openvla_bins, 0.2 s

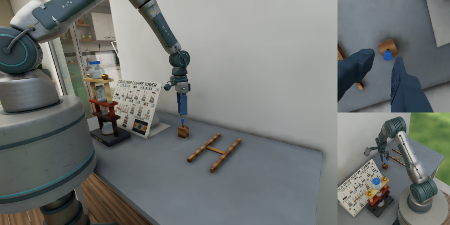R 65 -8 858, 7 94 33, -16 -32 93, 33. Base. Camera 423, -7 -94 -34

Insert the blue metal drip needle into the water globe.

128 129 128 128 128 128 95 128 128 128
